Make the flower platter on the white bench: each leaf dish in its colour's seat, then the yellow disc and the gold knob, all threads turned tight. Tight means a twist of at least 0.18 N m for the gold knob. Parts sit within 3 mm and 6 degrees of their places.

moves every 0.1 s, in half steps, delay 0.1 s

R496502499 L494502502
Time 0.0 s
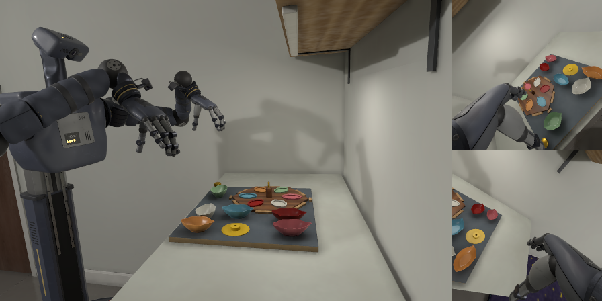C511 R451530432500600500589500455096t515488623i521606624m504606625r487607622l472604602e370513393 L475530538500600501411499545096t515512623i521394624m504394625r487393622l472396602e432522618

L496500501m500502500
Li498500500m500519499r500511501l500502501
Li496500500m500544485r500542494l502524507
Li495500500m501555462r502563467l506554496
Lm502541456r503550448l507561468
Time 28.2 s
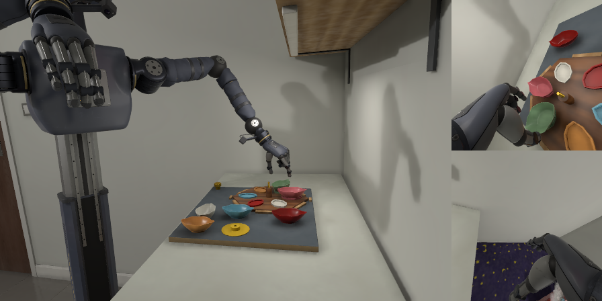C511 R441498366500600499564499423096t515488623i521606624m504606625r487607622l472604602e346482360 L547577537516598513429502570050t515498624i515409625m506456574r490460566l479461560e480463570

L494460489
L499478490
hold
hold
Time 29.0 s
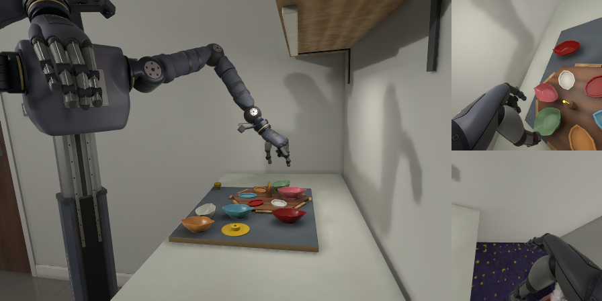C511 R441498365500600499564500423096t515488623i521606624m504606625r487607622l472604602e347482360 L546568535515598514429500570050t515498624i515409625m506456574r490460566l479461560e479454569

L505498465497514499500
L507500451498520501500
L509500438498526501500
L509498425497530499500
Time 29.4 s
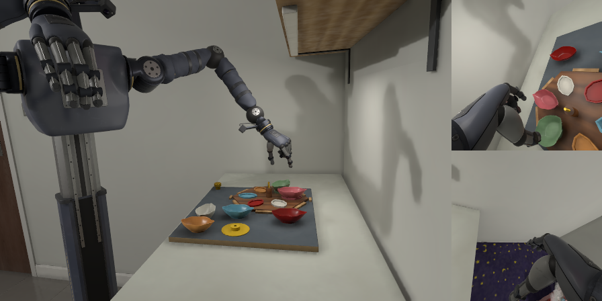C511 R441498365500600499564500423096t515488623i521606624m504606625r487607622l472604602e348481361 L547568528516598512436501577050t515498624i515409625m506456574r490460566l479461560e480457569

L508494415497534499500
L507490412497538499500
L507488412497540497500
L508484413498540494500
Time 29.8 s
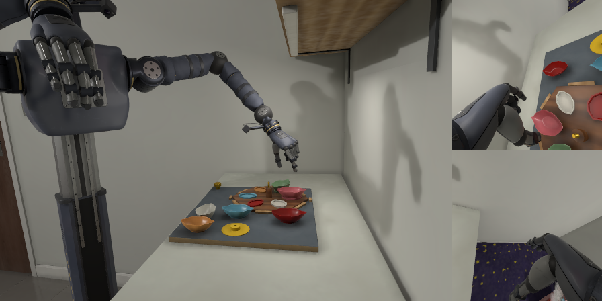C511 R441498366500600499564500423096t515488623i521606624m504606625r487607622l472604602e349481361 L549568514518598507454502589050t515498624i515409625m506456574r490460566l479461560e483465567

L506482422499540492500
L508482434499540492500
L508482447499538492500
L509482463499534492500
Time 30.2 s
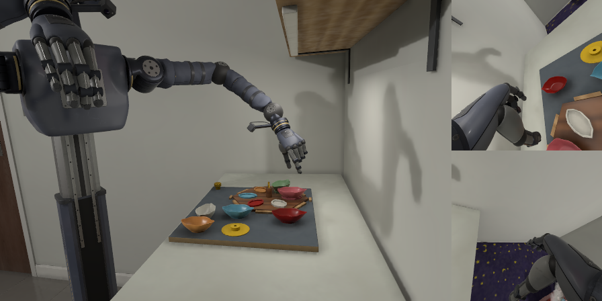C511 R441498365500600499564500423096t515488623i521606624m504606625r487607622l472604602e349481361 L552564495524597499486505599050t515498624i515409625m506456574r490460566l479461560e486476565

L511482482502528493500e510574478
L511486501502524493500e498602486
L511496526503520495500e492610488
L512498549503518495500e482612491
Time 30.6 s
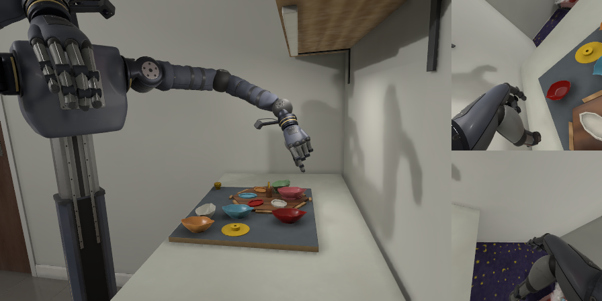C511 R441498364500600499564500423096t515488623i521606624m504606625r487607622l472604602e350481361 L555561487527596494508504600050t515498624i515409625m506456574r490460566l479461560e487485563

L504508564504514499500e481608485
L497512568503510501500e483594480
L494516571501506504500e486580475
L489518569501504504500e489564474
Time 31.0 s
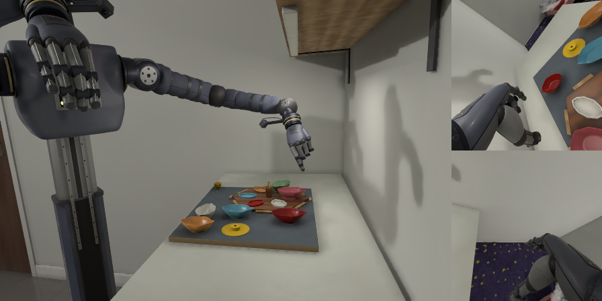C511 R441498364500600500564500423096t515488623i521606624m504606625r487607622l472604602e352480361 L558562496528596494520501598050t515498624i515409625m506456574r490460566l479461560e482502564

L484518560502504506500e495550472
L479520553504502505500e498540475
R491504492 L476516543504502505500e501534477
L475514533502500506500e503528476
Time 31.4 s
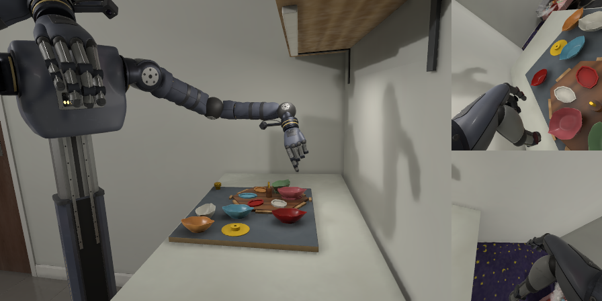C511 R442498367500600499564499423096t515488623i521606624m504606625r487607622l472604602e352480361 L557567511524597494522501598050t515498624i515409625m506456574r490460566l479461560e477513564

L478510524502500506500e509518476
R493504492 L480508515e512508479
L485502505e516504478
hold
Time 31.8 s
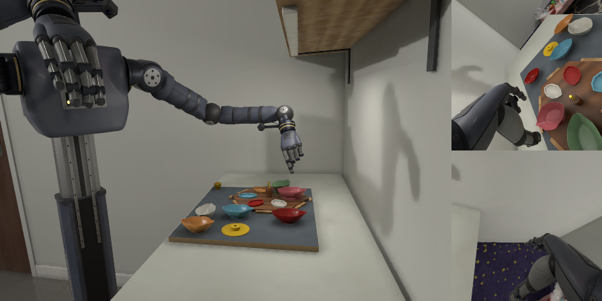C511 R442498367499600499564499423096t515488623i521606624m504606625r487607622l472604602e350481361 L554570517520598495522501597050t515498624i515409625m506456574r490460566l479461560e474517564

R492506488
hold
hold
L487514494t500501500i500499500
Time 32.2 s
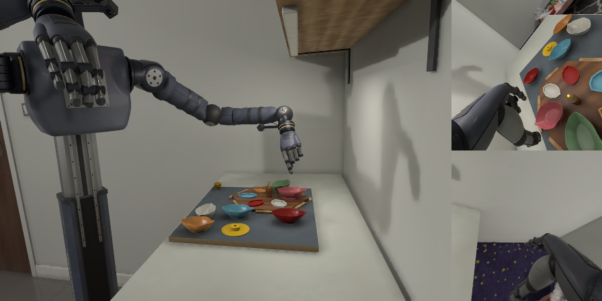C511 R442498367499600499564499423096t515488623i521606624m504606625r487607622l472604602e348482360 L554570518520598495523500597050t515498624i515409625m506456574r490460566l479461560e474517564

L487532492
L487552492
L489560493502500499500
L490556495
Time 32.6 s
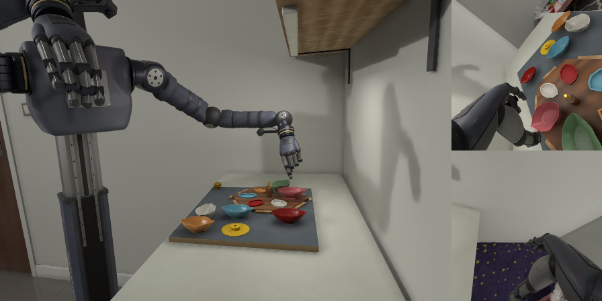C511 R441498366500600499564499423096t515488623i521606624m504606625r487607622l472604602e346482360 L553577517520598495523500597051t515498624i515408625m506456574r490460566l479461560e473520562

L492538496
L493518498
L493502498
hold
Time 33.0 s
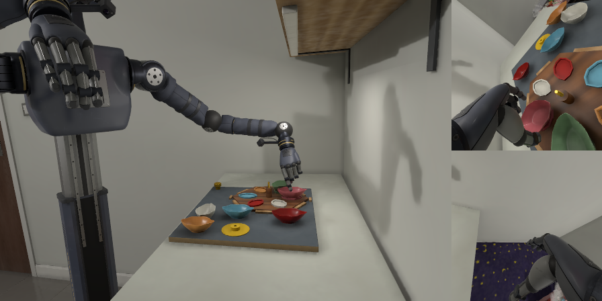C511 R441498365500600499564500423096t515488623i521606624m504606625r487607622l472604602e347482360 L553586517520598496522500597051t515498624i515408625m506456574r490460566l479461560e473523559

hold
L494508508
L497518509500498500500
L495528510
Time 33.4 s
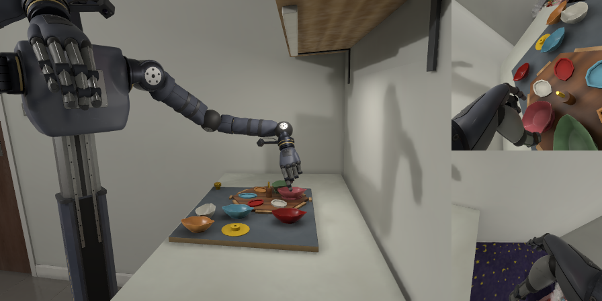C511 R441498365500600499564500423096t515488623i521606624m504606625r487607622l472604602e348482360 L553586516520598496523500597051t515498624i515408625m506456574r490460566l479461560e473523559

L497532511500498500500
L495530512
L495524510499498498500
L494514508
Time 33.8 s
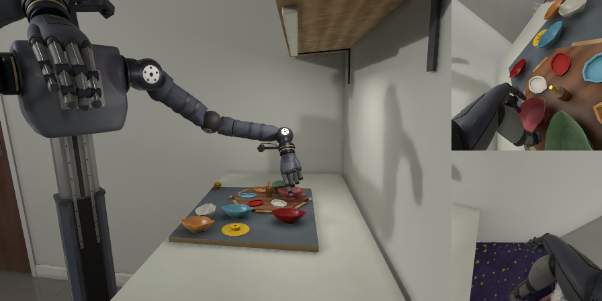C511 R441498364500600499564500423096t515488623i521606624m504606625r487607622l472604602e350481361 L553592517520598496522499598051t515498624i515408625m506456574r490460566l479461560e474525555

hold
hold
hold
Lt500494500i500506500
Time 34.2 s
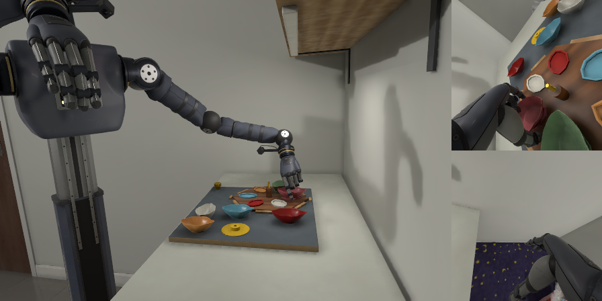C511 R441498364500600499564500423096t515488623i521606624m504606625r487607622l472604602e352480361 L553594517521598496521499598051t515498624i515408625m506456574r490460566l479461560e475526554

Lt500493500
Lt500493500i500506500
Lt500494500i501506500
Lt500495500i500506500
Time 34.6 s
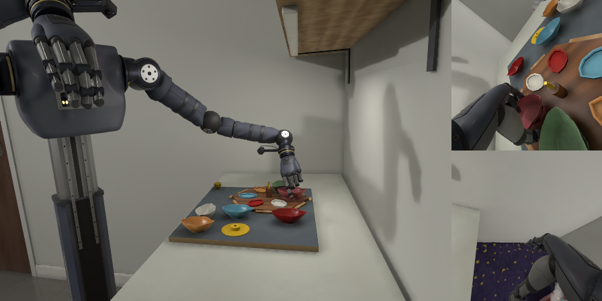C511 R442498366500600499564499423096t515488623i521606624m504606625r487607622l472604602e352480361 L554594518520598496521500598042t515492624i515414625m506456574r490460566l479461560e475526554

Lt500495500i500506500
Li500505500
Lt500496500i500505500
Lt500500501i500501500
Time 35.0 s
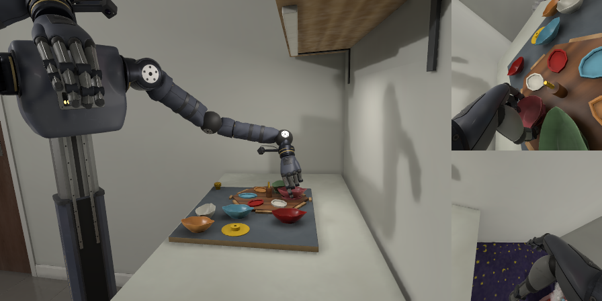C511 R442498366500600499564500423096t515488623i521606624m504606625r487607622l472604602e351481361 L554594518520598496521500598033t515487624i515421625m506456574r490460566l479461560e475526555

Lt500495500i500505500m500500499r500500499l500499499
Lt501490499i501509499m500500497r500500497l501500497
Lt501488499i501511499l501500497
Lt500488499i501512499m500500497r500500497l501500497
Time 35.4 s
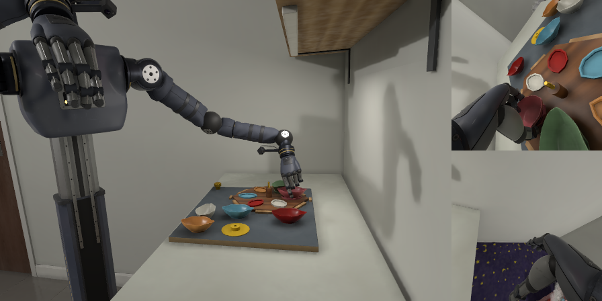C511 R441498366500600499564500423096t515488623i521606624m504606625r487607622l472604602e351481361 L554594518520598496521500598031t515486624i515422625m506456573r490460565l479461559e474526555

L492494501m500500497r500500497l501500497
L492490501m500500497
L492490501t501489499m500500497r500500497l500500498
hold
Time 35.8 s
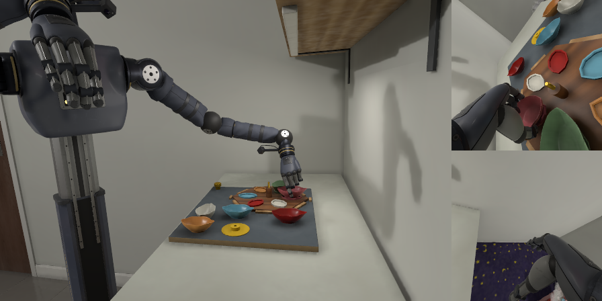C511 R441498365500600499564500423096t515488623i521606624m504606625r487607622l472604602e350481361 L554594518520598496521500598030t515485624i515423625m506456569r490460561l479461555e474526555

Lm500500497r500499497l500500498
hold
Lm500500497r500499498l500499498
L494498502500498500500
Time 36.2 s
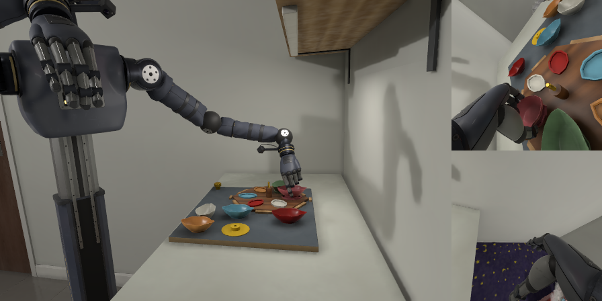C511 R441498365500600499564500423096t515488623i521606624m504606625r487607622l472604602e351481361 L554593518520598496521500598031t515485624i515423625m506456566r490460559l479461553e474525555

hold
L492504502500498500500m500499499r500499499l500499499
L492508502
L492508502
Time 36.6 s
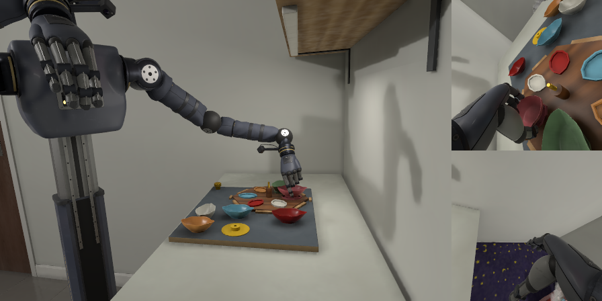C511 R441498365500600499564500423096t515488623i521606624m504606625r487607622l472604602e351481361 L554593518520598496520499598031t515485624i515423625m506456564r490459557l478460552e474525555

Lr500499499l500499500
hold
hold
Lt500494499i500506499
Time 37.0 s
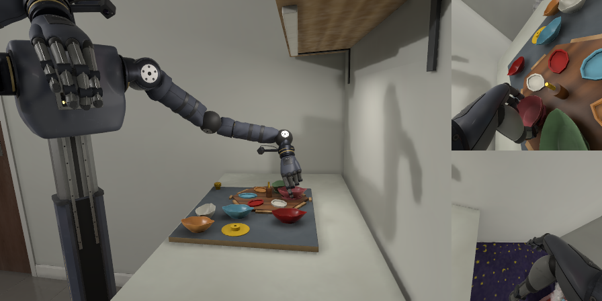C511 R441498365500600499564500423096t515488623i521606624m504606625r487607622l472604602e352480361 L554594518520598497520499598031t515485624i515423625m506455563r490458556l478459551e475526554

Lt499500500i500501500
Lt500501500i500498500
Lt500502500i500497500
Lt500503500i500496500
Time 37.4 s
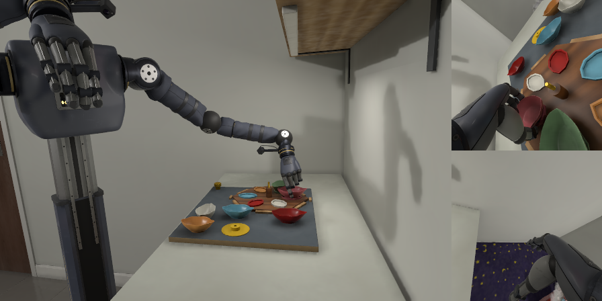C511 R441498365500600499564500423096t515488623i521606624m504606625r487607622l472604602e352480361 L554594518520598496520499598033t515487624i515422625m506455563r490458556l478458551e475526554

Lt500508500i500492500m500501503r500501502l500501502
Lt500515500i500485500m500500506r500502506
Lt500512500m500500506r500501505l501502506
Lm500500506l501501504
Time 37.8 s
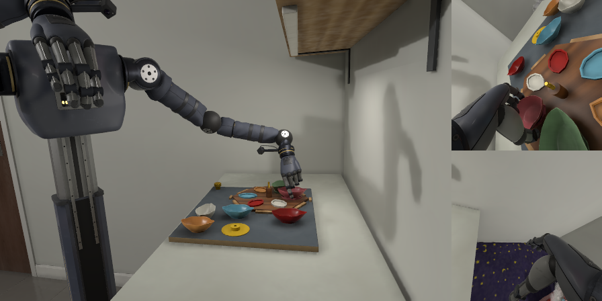C511 R441498365500600499564499423096t515488623i521606624m504606625r487607622l472604602e352480361 L554594518520598496520500598046t515495624i515412626m506456566r490459558l478459553e475526554

Lm500501505r500500502l500500503
L491492499m500501504r500500502l500500502
L492476501
L492454501r500500502
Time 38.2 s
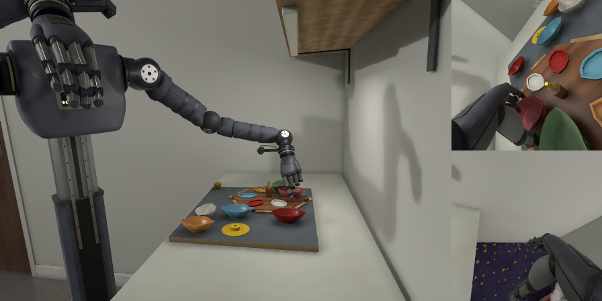C511 R441498365500600499564500423096t515488623i521606624m504606625r487607622l472604602e352480361 L554594518520598496520499598057t515502624i515404625m506457573r490459562l478460557e475526555

L489430497r500500502l500500501
L473430488r500500502e499478523
L450448474r500500502l501500501
L423472456498500501500
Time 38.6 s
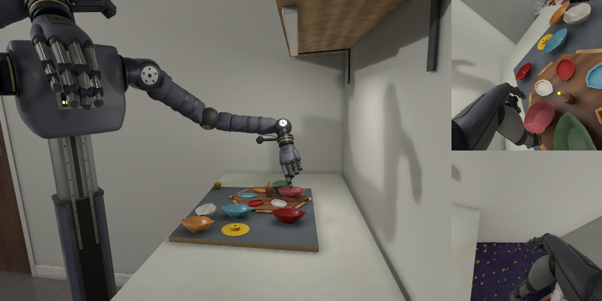C511 R441498365500600499564500423096t515488623i521606624m504606625r487607622l472604602e352480361 L553583517521598497520499598056t515502624i515404625m506457574r490459565l478460558e472522562

L403488441498502501500
L390498433
L386500428498502501500
L385502426498504501500
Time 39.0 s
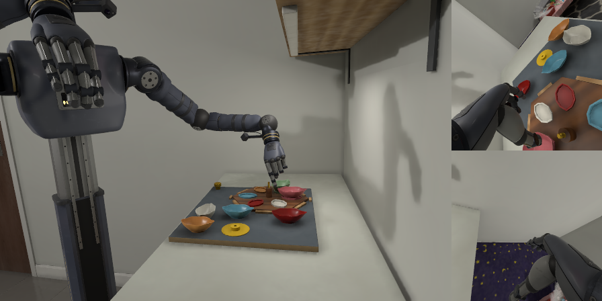C511 R442498366500600499564500423096t515488623i521606624m504606625r487607622l472604602e352480361 L534578506521598497521499598056t515502624i515404625m506457574r490459566l479460559e461524570

L384500426e482512502
L390502433
L403504441498502501500
L426518455
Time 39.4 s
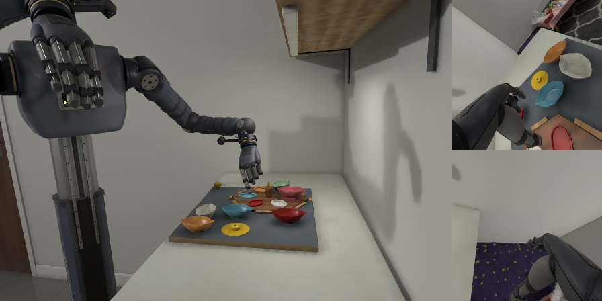C511 R441498365500600499564500423096t515488623i521606624m504606625r487607622l472604602e351481361 L511578491521598496522499598056t515502624i515404625m506457574r490459566l479460559e451527573

L453542473
L475554489
L490548501
L498532507
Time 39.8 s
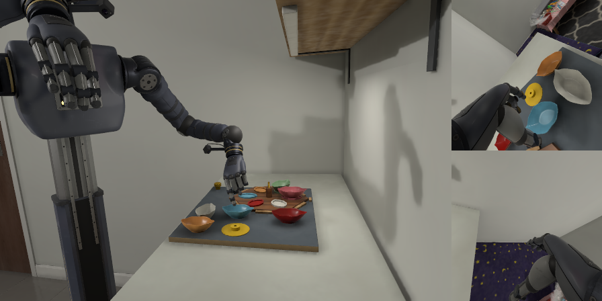C511 R441498364500600499564500423096t515488623i521606624m504606625r487607622l472604602e352480361 L500585483520598496523500597056t515502624i515404625m506457574r490459566l479460559e447530572

hold
L497504503499502498500
hold
L496500499500500500500
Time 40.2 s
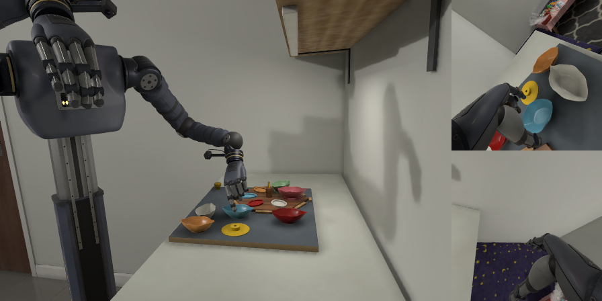C511 R442498366500600499564499423096t515488623i521606624m504606625r487607622l472604602e352480361 L501589484521598495523500597056t515502624i515404625m506457574r490459566l479460559e446531572

L496508499t500494500i500505500
L495524504
L494534506500502500500t500494500i500505500
L494536508t500495500i500505500
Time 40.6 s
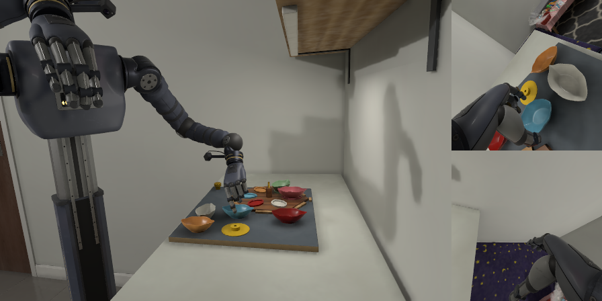C511 R441498365500600499564500423096t515488623i521606624m504606625r487607622l472604602e352480361 L500591484520598495523500597050t515498624i515408625m506457574r490459566l479460559e446532571

L494530508500502500500t500495500i500505500
L496516506t500495500i500505500
Lt500495500i500505500
Lt500496500i500505500
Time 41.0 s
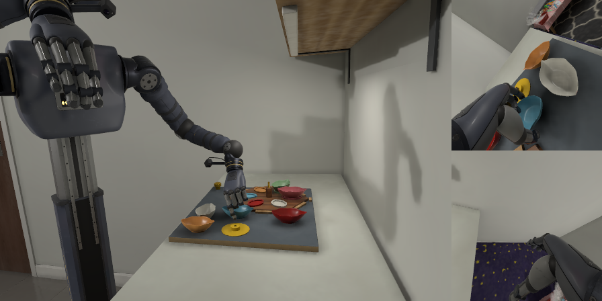C511 R441498365500600499564500423096t515488623i521606624m504606625r487607622l472604602e352480361 L500597485520598495525500597041t515492624i515414625m506457574r490459566l479460559e445533570

Lt500496500i500505500
Lt500496500i500505500
Li500505500
Lt500501500i500501500
